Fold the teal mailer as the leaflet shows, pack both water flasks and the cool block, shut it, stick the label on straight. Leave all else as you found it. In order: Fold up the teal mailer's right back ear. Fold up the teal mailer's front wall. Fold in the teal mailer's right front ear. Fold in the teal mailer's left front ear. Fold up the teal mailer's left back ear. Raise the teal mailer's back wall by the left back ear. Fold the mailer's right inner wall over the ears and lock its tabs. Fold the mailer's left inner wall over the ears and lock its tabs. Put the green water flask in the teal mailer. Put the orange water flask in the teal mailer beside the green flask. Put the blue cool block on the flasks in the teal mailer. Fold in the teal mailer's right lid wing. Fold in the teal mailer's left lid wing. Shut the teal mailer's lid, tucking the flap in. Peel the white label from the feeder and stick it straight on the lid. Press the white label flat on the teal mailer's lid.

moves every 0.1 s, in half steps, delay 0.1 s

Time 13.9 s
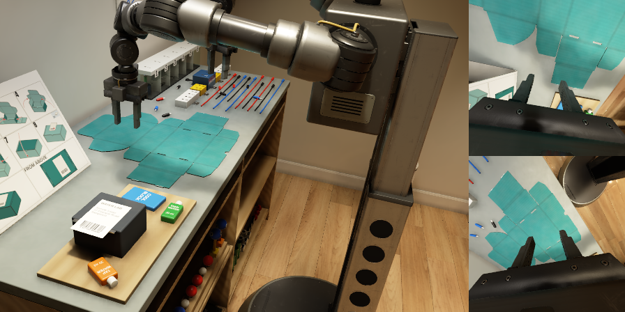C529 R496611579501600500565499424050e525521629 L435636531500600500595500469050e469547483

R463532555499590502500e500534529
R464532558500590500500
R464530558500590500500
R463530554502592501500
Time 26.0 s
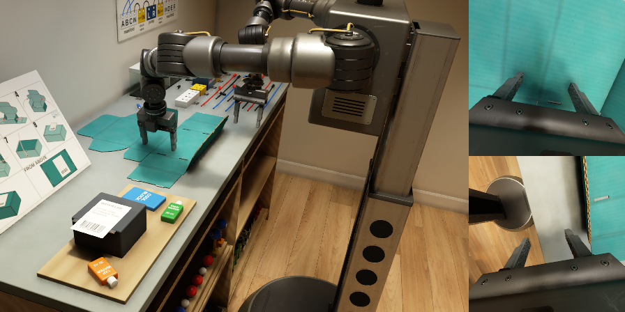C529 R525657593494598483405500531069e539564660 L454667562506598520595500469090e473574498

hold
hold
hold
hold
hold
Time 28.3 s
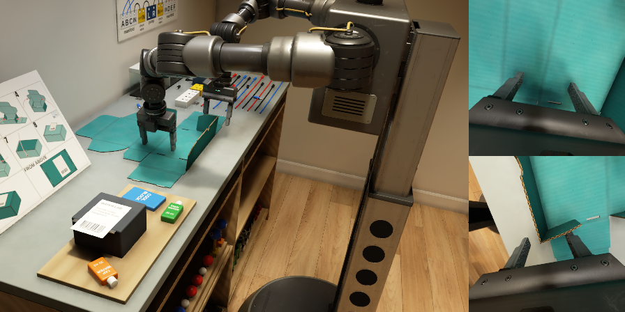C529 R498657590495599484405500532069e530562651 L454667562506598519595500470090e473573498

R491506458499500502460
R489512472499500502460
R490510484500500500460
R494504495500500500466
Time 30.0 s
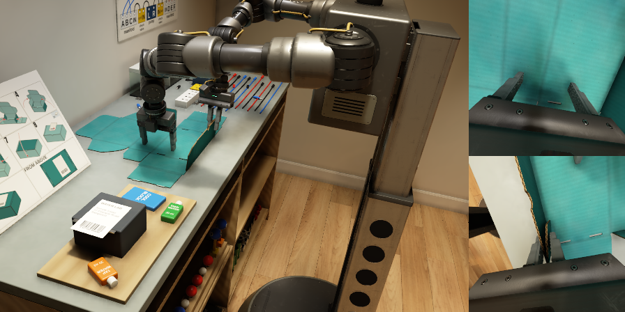C529 R496658581494598484405499532021e524564643 L454667562506598519595500470090e473573498

R497496501500500500513
R497460501
R490428502498500499540
R459436498498500499540e494450488
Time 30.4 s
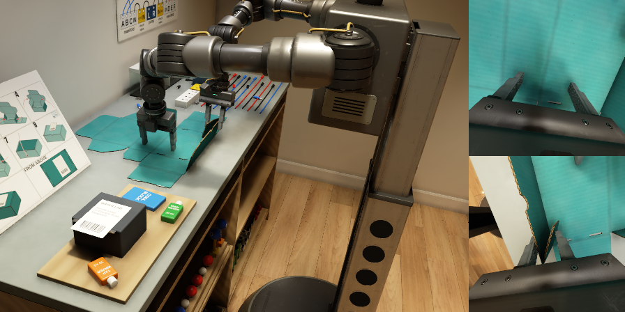C529 R496654581494598484405499531035e524562643 L454667562506598519595500470090e473573498

R427464496501500498540e479466466
R405492495501500498537e470488452
R403508494e470502452 L504518502
R438540495497500501500 L507484499
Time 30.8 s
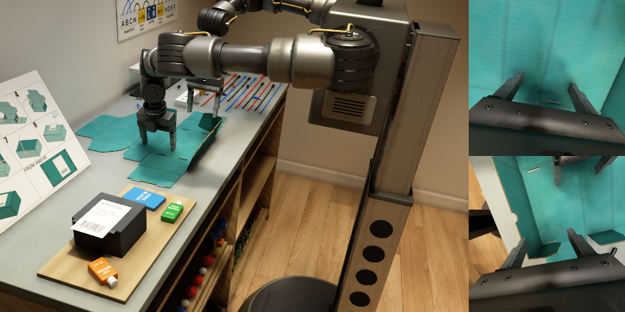C529 R483645580494598484405500532086e520554638 L454667562506598519595500470090e473574498

R474568499 L512442497
R496582498496500503500 L513408495e483436470
R504578497496500503500 L518400491502502501480e486428469
R504562497 L532416475
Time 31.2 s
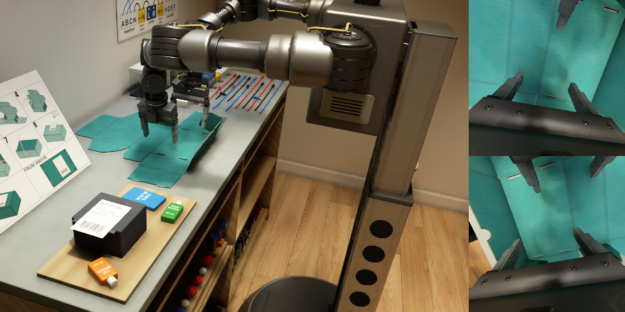C529 R475657580494598482405501531100e517563633 L455657561506598519595500469090e470566494

R501540498499500502500 L548444459
R498528499 L563472441
R498520499 L573488435
R500516500 L579496431
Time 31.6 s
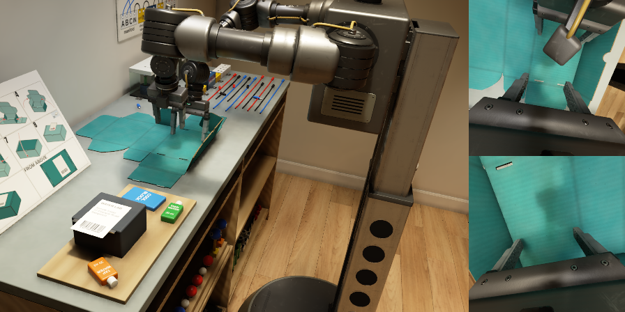C529 R475666579494598481405500531100e517570632 L463644555506598520595501468070e467558482

R502518501 L579498431e495496440
R502524501 L577502430
R502530501 L576502430
L575502431
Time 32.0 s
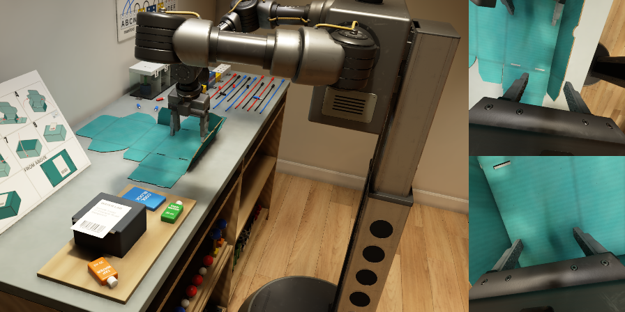C529 R475667579493598480405500531100e517571632 L482643539505598520595502468070e466557468

L571504434
L563522441496500498500
L550542455
L527568475494500499500e500548509
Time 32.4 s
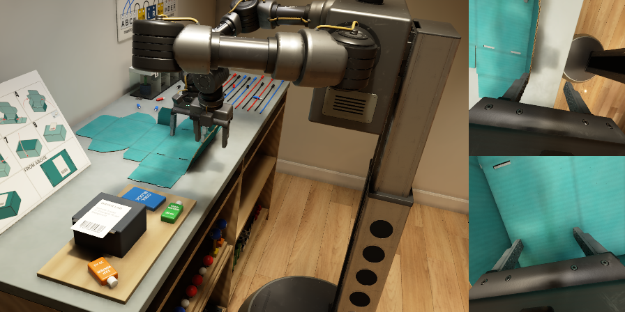C529 R475667579493598481405500531100e517571631 L497644525505598520595501469070e466560460

L499580493494498499500e504556515
L453554515e503532504
L416518529498500499500
L417498531
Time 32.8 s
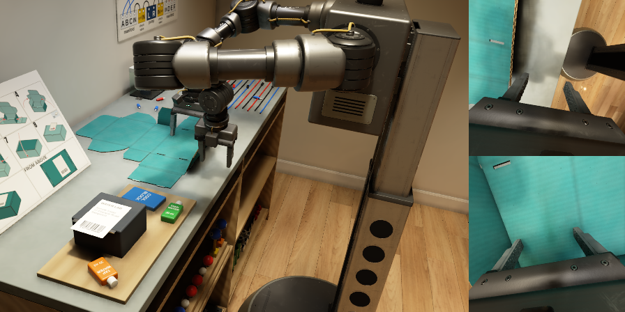C529 R475667579493598481405500531100e517571632 L498657523505598517595500470070e466569461

L438496533
L454496540
L464496552
L479498559
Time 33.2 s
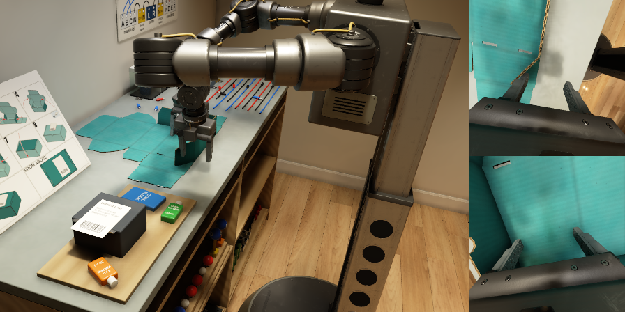C529 R475667579494598481405500531100e517571632 L484657530506599516595499469070e466568463

L493500561
L509500560
L521502554502500501460
L518508542502500501460
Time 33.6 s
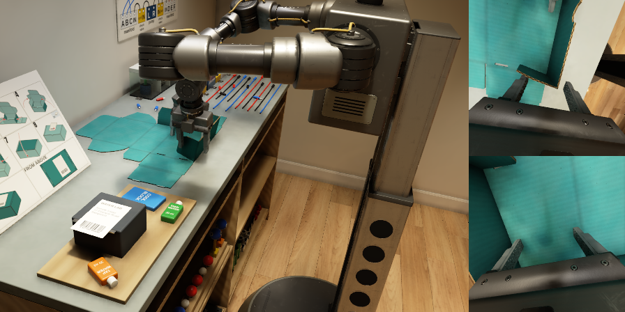C529 R475667579494598481405500531100e517571632 L483656542506599516595500469070e467568475

L508512530500500500460
L500510518500500500466
hold
hold
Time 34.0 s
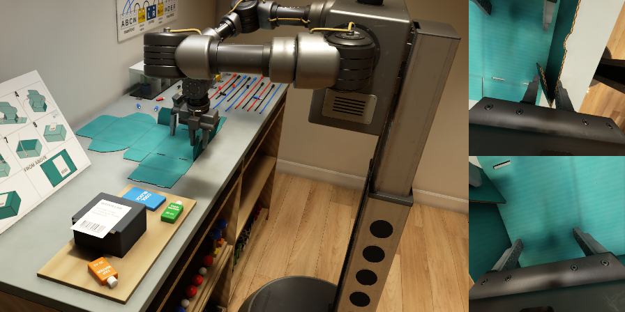C529 R475667579493598481405500531100e517571632 L486657548505598517595500469029e468569482

L496502500498500499493
hold
L498502499499502497510
hold
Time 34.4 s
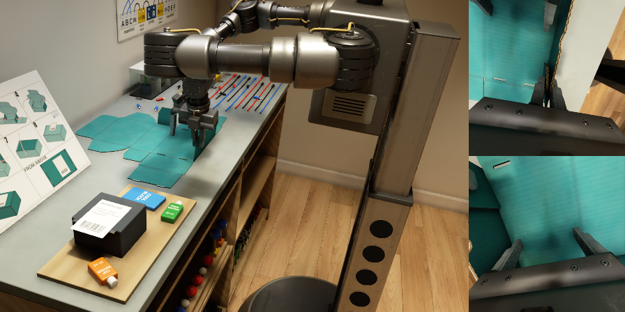C529 R475667579494598481405500531100e517571632 L486657549504599516595501470011e468569482

hold
hold
hold
hold
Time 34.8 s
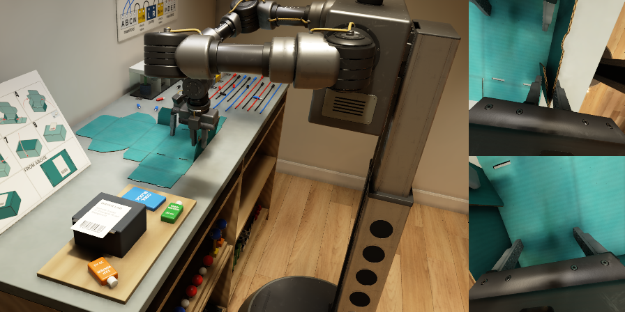C529 R475667579493598481405500531100e517571632 L486657549505599516595500469022e468569482

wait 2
L493504501e499494497
L490506502e499494497
L493504501500500500500
hold
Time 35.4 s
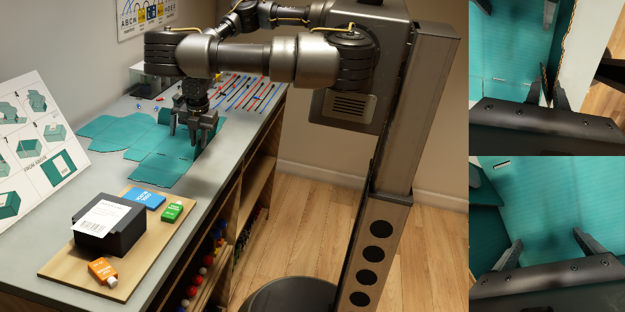C529 R475667579493598481405500531100e517571632 L486658548505599516595500469022e468569482

hold
L488462497500500500513
L477426489498498499490
L451430477496494500478
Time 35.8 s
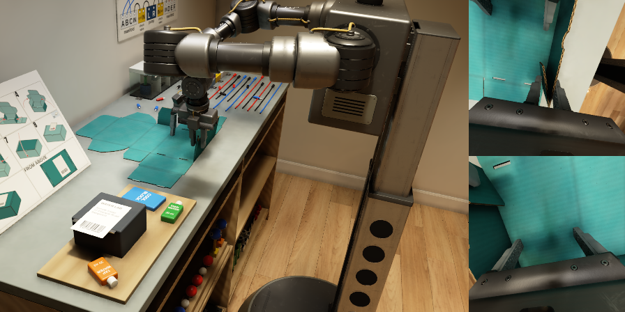C529 R475667579494598481405500531100e517571632 L485655548505599517595501469022e468567481

L428458466491488500500
L411484460486484502500
L403500456484482501500e502464496
L402510460486482502500e504466511
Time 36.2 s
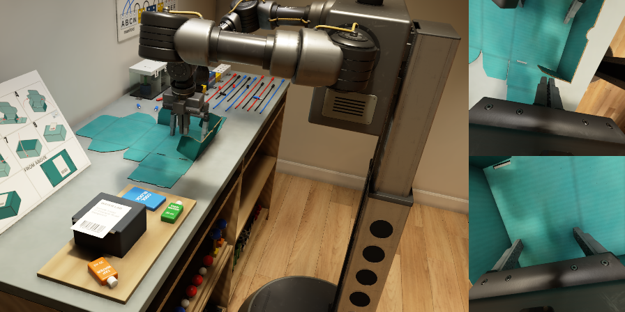C529 R475667579493598481405500531100e517571632 L472644541503599511597500477000e467558476

L404516465486484502500
L409532477490486502500
L419552488497490501500
L422560496499492502500
